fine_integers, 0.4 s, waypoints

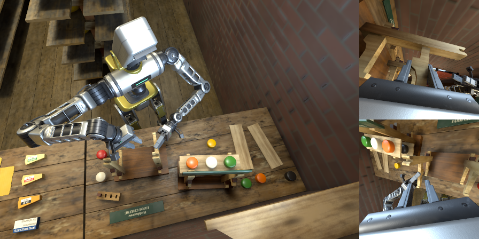R 379 -199 374, 23 39 -89, -15 -89 -43, 31. L 396 -118 198, 39 -92 0, 1 0 100, 39. Base. Camera 667 -215 1119, -32 29 -90, 61 79 4
37899,-19930,37450,-26915,2740,-2757,3102,39589,-11818,19784,15511,3153,3075,3906,0,0,0

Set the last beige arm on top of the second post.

37903,-19936,37442,-26914,2739,-2755,3102,39921,-11855,19745,15712,3066,2817,2916,10,-7,-1
